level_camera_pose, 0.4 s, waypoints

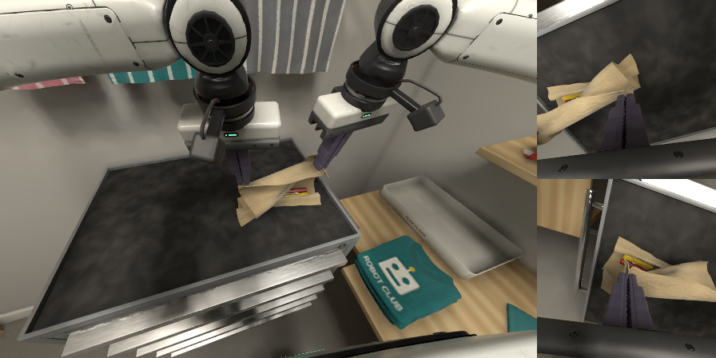R 120 263 314, -11 97 24, -91 0 -42, 2. L -53 262 266, -2 96 27, -100 0 -7, 2. Base. Head -8 45. Camera 1374, 0 71 71, 100 0 0
R530566328489597524409500458002 L487566317498596527400500493002 B500500500 E500500

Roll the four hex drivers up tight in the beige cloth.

R526561343482592536411500454003 L483561331499592540400500496003 E500499
